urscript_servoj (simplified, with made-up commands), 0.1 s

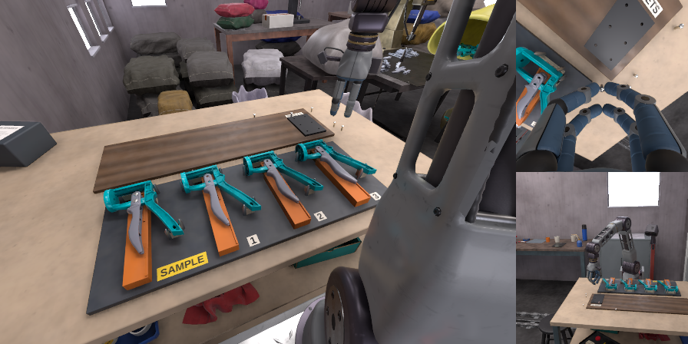R joints 31 12 102 0 65 16, 743 -253 99, 1 -1 -100, 68 -73 1, 6, tips 18 -11 147, 18 11 147, -18 8 146, -18 -8 146. Torso joints 221. Base. Head -22 42. Camera 327 159 359, 69 -27 -68, -37 -93 0
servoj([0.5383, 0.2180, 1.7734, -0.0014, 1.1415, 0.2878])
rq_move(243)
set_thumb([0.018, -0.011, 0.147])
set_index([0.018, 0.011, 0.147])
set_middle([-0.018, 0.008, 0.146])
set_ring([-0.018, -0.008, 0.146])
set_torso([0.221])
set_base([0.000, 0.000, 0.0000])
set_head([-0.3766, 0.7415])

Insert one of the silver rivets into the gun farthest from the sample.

servoj([0.5274, 0.1564, 1.8103, 0.0001, 1.1659, 0.1412])
rq_move(255)
set_thumb([0.018, -0.009, 0.146])
set_index([0.018, 0.007, 0.146])
set_middle([-0.018, 0.007, 0.146])
set_ring([-0.018, -0.007, 0.146])
set_base([0.000, 0.000, -0.0001])
